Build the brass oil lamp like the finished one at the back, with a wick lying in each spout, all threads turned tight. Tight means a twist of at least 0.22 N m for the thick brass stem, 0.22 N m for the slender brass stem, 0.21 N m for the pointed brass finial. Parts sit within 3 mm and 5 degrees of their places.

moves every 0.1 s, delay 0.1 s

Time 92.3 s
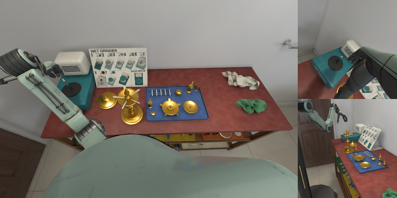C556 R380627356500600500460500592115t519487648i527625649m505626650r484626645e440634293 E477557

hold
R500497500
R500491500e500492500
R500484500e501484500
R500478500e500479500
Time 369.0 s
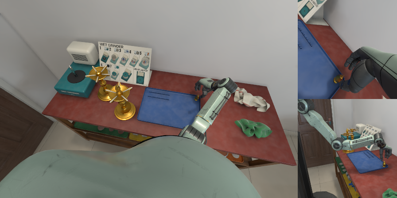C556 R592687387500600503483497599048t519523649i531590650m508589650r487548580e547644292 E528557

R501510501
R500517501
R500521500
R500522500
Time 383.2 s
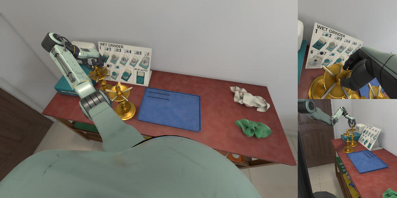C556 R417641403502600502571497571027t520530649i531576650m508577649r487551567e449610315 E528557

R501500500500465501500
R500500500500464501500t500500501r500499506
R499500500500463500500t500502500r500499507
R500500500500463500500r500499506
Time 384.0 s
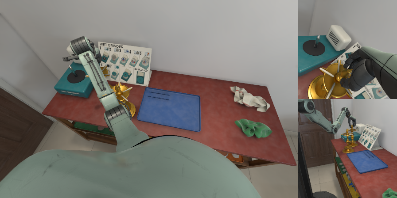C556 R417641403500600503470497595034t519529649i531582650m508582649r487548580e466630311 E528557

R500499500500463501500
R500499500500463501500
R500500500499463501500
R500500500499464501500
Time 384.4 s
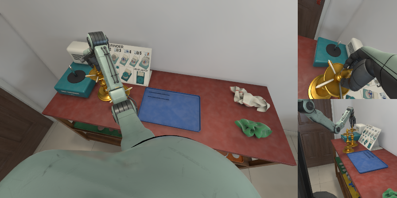C556 R417641403499600503423498564033t519530649i531582650m508582649r487548580e473628317 E528557

R500499500499464501500
R499499500499465501500
R500499500499467501500
R500499499499472500500
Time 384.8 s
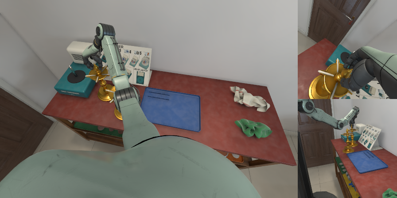C556 R417641403498600501400498509033t519530649i531582650m508582649r487548580e476613329 E528557

R500499500499478500500
R500499500500481501500
R501499500500482500500
R501499499500489500500
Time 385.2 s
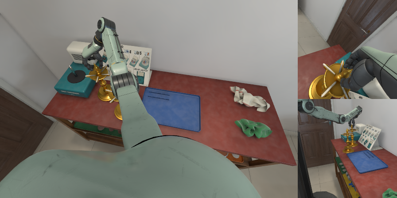C556 R417641403497600500402497481033t519530649i531582650m508582649r487548580e475603334 E528557

R500499500500496500500
hold
R500499500
Rt500501500i499499500
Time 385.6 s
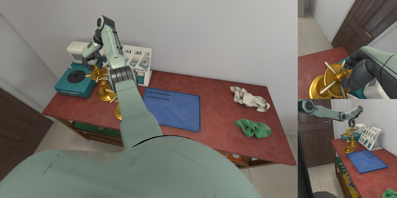C556 R417641403498600500404498474033t519530649i531582650m508582649r487548580e474596336 E528557

Rt500505500i499495500m500496500
hold
Rt500505500i500495500
Rt500501500i501500500m500496500
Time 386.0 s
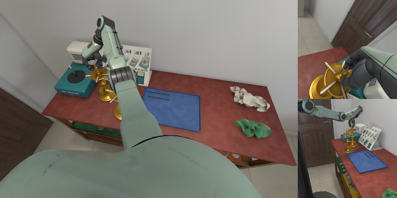C556 R417641403498600500403498474026t519533649i531578650m508579649r487548580e474597336 E528557

Rt500499500
Rt500503499i500498499m499500500
R500500500t501509498i499495499m500498499r500500498
R500500500500501500500t501510498i499495499r500500496
R500500500500508500500t501511498i499495499m500497499
R500500500500516500500i499495499m500496499r500500496
R500500499500519500500t501511497m500496498r500500497
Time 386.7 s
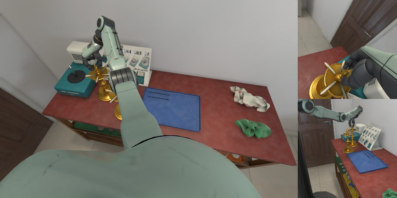C556 R417641403498600500402498482024t519535649i531577650m508578650r487548576e475604333 E528557

R500500499500522500500t501512497i499493498m500495498r500500497
R500500500500527500500t502513496m500494498r500501497
R500500500500531500500t503514496i499492498r500501497
R500500499500533500500r500501497
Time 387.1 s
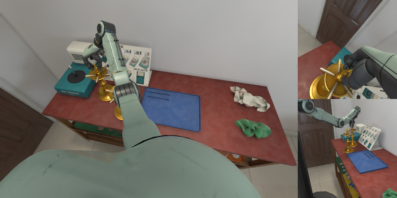C556 R417641403498600500401498514023t518535648i531577650m508578649r487548573e476615328 E528557

R499500499500534500500r500501497
R499500500500534500500
R500500500501534500500
R500500500501535499500r500502498
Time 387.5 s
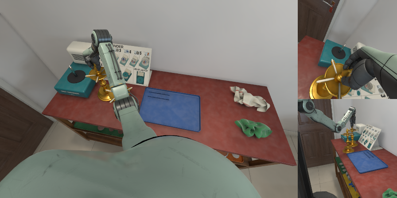C556 R417641403498600501421497561022t519535648i531577650m508577649r487550569e475627319 E528557

R499500500500535499500
R499500500500535499500
R500500500500535499500
R500500500500535499500
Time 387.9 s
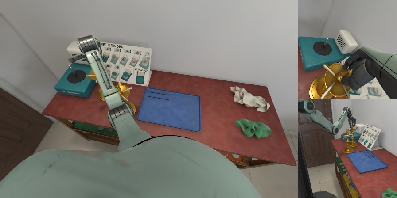C556 R417641403499600502464497593022t519535648i531577650m508577649r487552567e468631312 E528557

R500500500500534499500
R500500500500534500500
R500500500500535500500
R500500500500535499500
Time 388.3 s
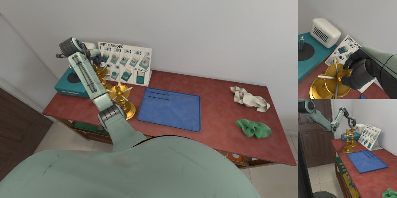C556 R417641403500600502523498597022t519535648i531577650m508577649r487552567e457625310 E528557

R500500500500534499500
R500500500500532499500
R500500500500530499500
R501500500500526500500
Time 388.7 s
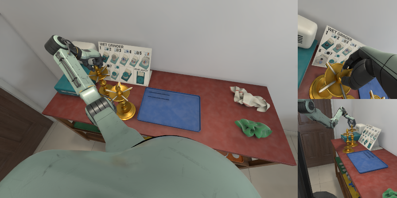C556 R417641403502600502563497577022t519535648i531577650m508577649r487552567e451616313 E528557

R501500500500521500500
R500499500499519500500
R501499500499516500500
R501499500500509500500
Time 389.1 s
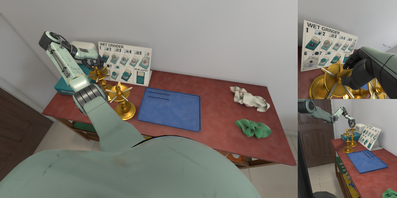C556 R416641403503600501586497550022t519535648i531577650m508577649r487552567e445600318 E528557

hold
hold
R501500500500498501500t503513497i498493498
R501500500500496500500t501506499i499497499m500498499
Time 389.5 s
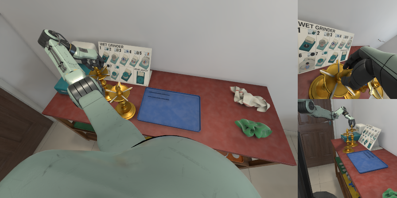C556 R416641403503600501590497544022t519535648i531577650m508577649r487552567e444596319 E528557

R501499500500492500500t499500500i500501500m500501500
R501500500500487500500t499500500
R501500499500481500500t500499500i500501500m500501500
R501500499500478500500i500501500m500501500
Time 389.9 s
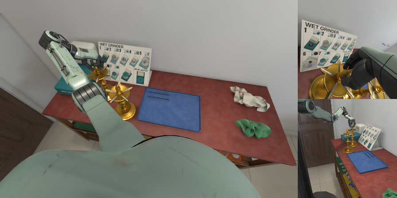C556 R417641403502600501584497554025t519533649i531578650m508578649r487552567e446603317 E528557

R501500500500476500500t500499500i500502500m500502500
R500500500500472500500t500495500i500505500m500505500r500499502
R500501500500467500500r500498506
R501501500500464500500
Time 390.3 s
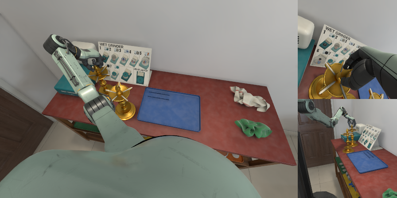C556 R417641403502600502552497585032t519530649i531582650m508581649r487551568e454621311 E528557

R501500500500463501500t500499500r500499506
R501500500500464501500r500499506
R501500500500464501500r500499506
R500500500500464500500
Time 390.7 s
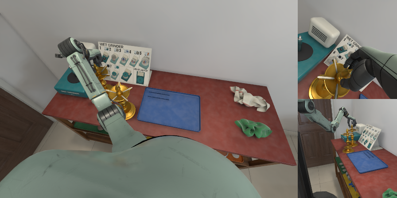C556 R417641403501600503499497600036t519528649i531584650m508583649r487549576e464630310 E528557

R501500500499464500500
R501500501499463501500r500500501
R501500501499463501500
R500500501499464501500
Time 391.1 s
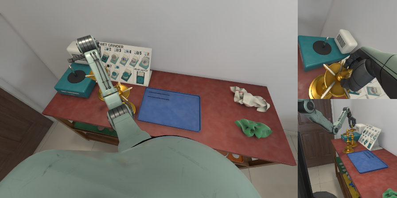C556 R417641403500600503445498584036t519528649i531584650m508583649r487549579e472630314 E528557

R500500501499464501500
R500500500499464501500
R500499500499464501500
R500500501499465501500
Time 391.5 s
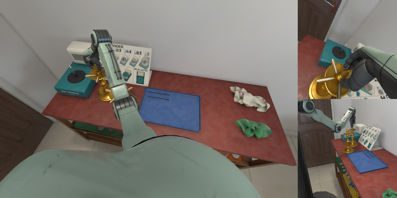C556 R417641403499600502412498548036t519528649i531584650m508583649r487549579e475624321 E528557

R501500501499467500500
R500499500499472500500
R500499500499478500500
R501499500499481500500
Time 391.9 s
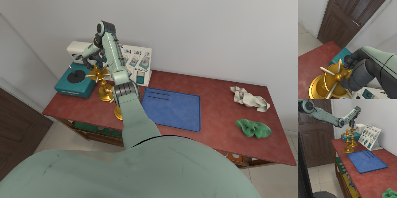C556 R417641403498600501400498501036t519528649i531584650m508583649r487549579e476610330 E528557

R501499500500482500500
R500500500500487500500
hold
hold
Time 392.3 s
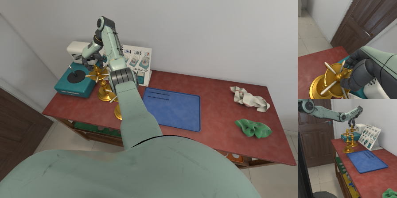C556 R417641403498600500403498475036t519528649i531584650m508583649r487549579e474597336 E528557

hold
Rt500503500i499497500m500498500
Rt500506500i499494500m500496500
Rm500496500
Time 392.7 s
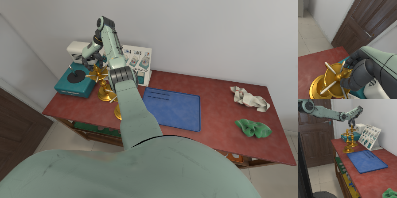C556 R417641403498600500403498474034t519529649i531582650m508582649r487549579e474597336 E528557

Rt500505500i500494500m500496500
Rt500505500i500494500m500496501
Rt500500499i500499500m500496501
Rm500498500
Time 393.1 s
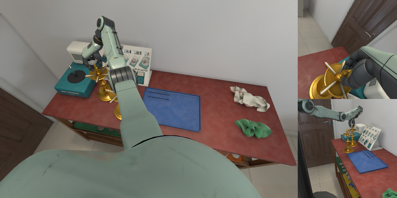C556 R417641403498600500403498475025t519533649i531577651m508577651r487549579e474597336 E528557

Rt501507498i500495498m500498498
Rt501513498i499492498m500496498r500500497
Rt501513498
R500499500500502500500m499496498r500500496
R500499500500510500500r500500497
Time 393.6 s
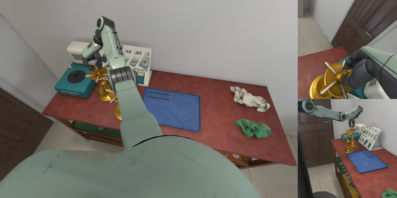C556 R417641403498600499403498476022t519535649i531576650m508577650r487549576e474597336 E528557

R500500500500517500500m499495498r500500497
R500499500500520501500t502513497i499492498m500495498r500500497
R500499500500523501500t502514496i499491497m500494498r500500497
R500500500501528500500t502516495r500501497
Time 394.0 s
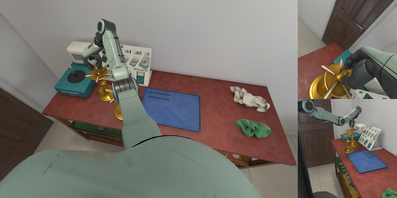C556 R417641403497600500400497501022t519535649i531576650m508577649r487549573e476608331 E528557

R500500499501532500500r500501497
R500500499500534500500r500501497
R500499500500534500500t502515496r500501497
R500499500500534500500
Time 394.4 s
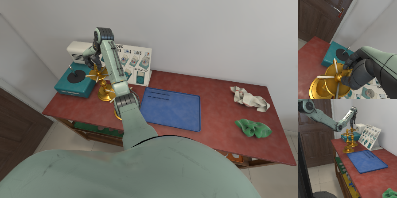C556 R417642403498600501416497554022t519536648i531576650m508577649r487550569e475625320 E528557

R500499500500535500500
R500499500500535500500r500501499
R500500500500535499500
R500499500500534499500
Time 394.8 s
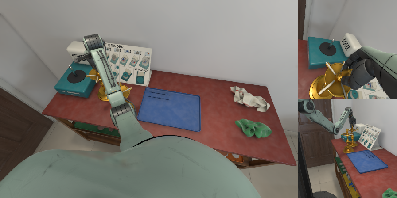C556 R417642403498600502449498586022t519535648i531576650m508576649r487551568e472630314 E528557

R500499500501534499500
R500499500501535499500
R500499500500535499500
R500499501500535500500
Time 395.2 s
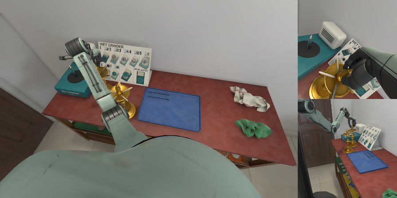C556 R417642403500600502500498600022t519535648i531576650m508576649r487552567e464630310 E528557

R501499500500535500500
R501499500500535499500
R500499500500533499500
R501499500500531499500
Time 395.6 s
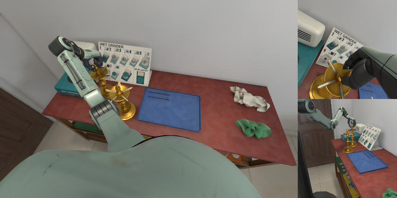C556 R417642403501600502551498586022t519535649i531576650m508576649r487552567e454621311 E528557

R501499500500529500500
R501499501500524500500
R501499501500520500500
R501499500500519500500
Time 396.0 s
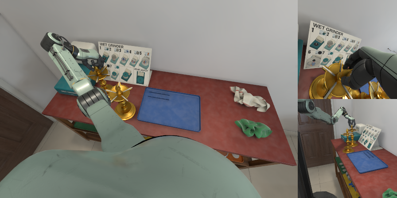C556 R417642403502600501581498558022t519535649i531576650m508576649r487552567e447607316 E528557

R501499500500515500500
hold
hold
hold
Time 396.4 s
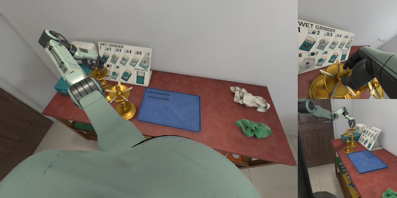C556 R417642402503600501590497543022t519535649i531576650m508576649r487552567e444596319 E528557

R502499500500498500500t501508498i499495499m500497499
R502499500500496500500t499500500i500499500m500499500
R501499500500491500500t500499500i500501500m500501500
R501499500500486500500i500501500
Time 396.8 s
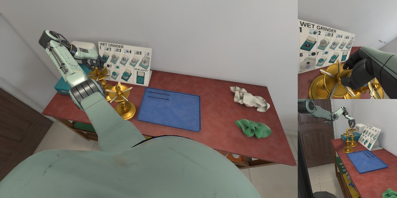C556 R417642403503600501588497547024t519533649i532576650m508576650r487552567e445597319 E528557

R501500499500481500500i500502500m500502500
R501501499500477500500t500500499i500502500m500502500
R501501500500475500500t499497500i500505500m500505500r500500501
R501501500500471500500t499496500i500505500m500505500r500498506
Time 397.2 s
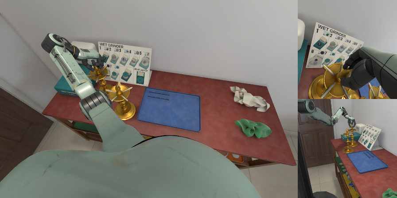C556 R417642403502600502570497572027t520532649i532578650m508578649r487552567e449611314 E528557

R501501500500466501500r500497508
R501500500500464501500t500499500i499502500r500497508
R500500500500464500500r500499506
R500500500500464500500r500500504
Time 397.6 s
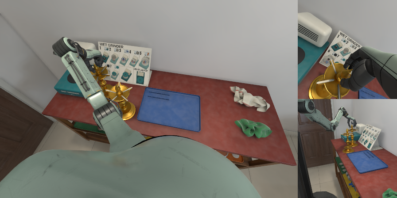C556 R417642403501600502525497597035t519529649i531583650m508583649r487548576e457625310 E528557

R500500500500463500500r500500503
R500500500499463501500
R501500500499464501500
R501500501500464501500
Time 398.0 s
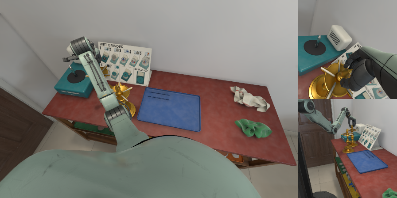C556 R417642403500600503469498595035t519529649i531583650m508583649r487548579e466631311 E528557

R500501501499464501500
R500500501499464501500
R500499500499463501500
R500500500499463501500
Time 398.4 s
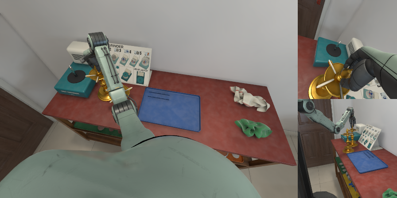C556 R417642403499600502419498559035t519529649i531583650m508583649r487548579e475627319 E528557

R500500500499464501500
R500500500499466500500
R500499500499468500500
R500499500499472501500
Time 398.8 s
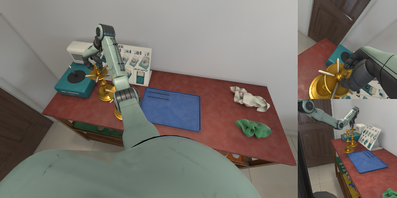C556 R417642403498600501401498516035t519529649i531583650m508583649r487548579e476618326 E528557

R500499500499478501500
R500499500500481500500
R500499500500482500500
R500500500500488500500
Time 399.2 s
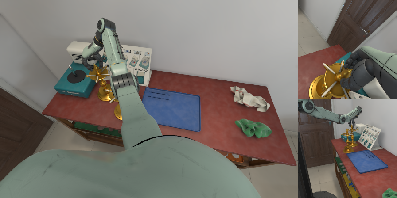C556 R417642403497600500402497481035t519529649i531583650m508583649r487548579e475603333 E528557

hold
hold
hold
Rt500503500i500497500m500498500
Rt500505500i500494500m500496500
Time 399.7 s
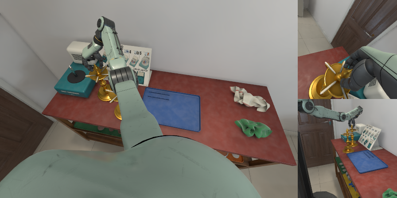C556 R417642403497600500403497474035t519529649i531583650m508583649r487548579e474597336 E528557

Rt500505500m500496500
Rt500505500i500494500m500496500
Rt500499500i500494500m500496500
Rt500499500i500499500m500496501
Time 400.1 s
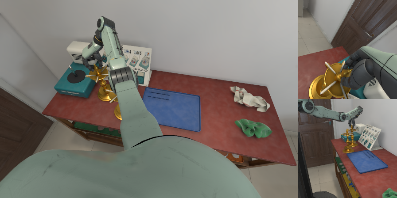C556 R417642403497600500403497474026t519533649i531577651m508578650r487548579e474597336 E528557

Rt500502499i500497499m500501500
R501500500t501509498i499496498m500499499
Rt501514497i499493498m500497498r500500497
Rr500500496
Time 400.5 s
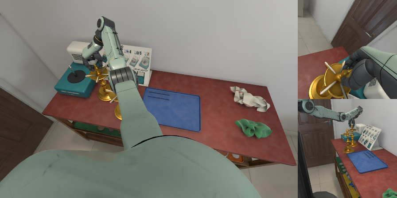C556 R417642403497600500403497474024t519533649i531577650m508577650r487548579e475597336 E528557

R500499500500503500500i499492498m500496498
R500499500500511500500r500500496
R500500499500517500500
R500499499500520500500r500500497
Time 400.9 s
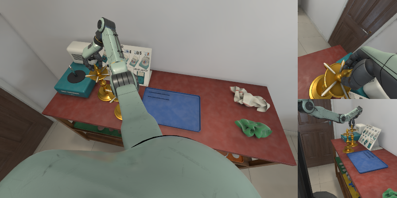C556 R417642403498600500401498485023t518534648i531576650m508576649r487548574e475602334 E528557

R500499500500524500500t503513497i499492498m500495499r500501497
R500500500500529500500t504514497i498491498r500501497
R501500500500532500500t504515496m500494498r500501497
R500500500500533500500i498491497r500501497
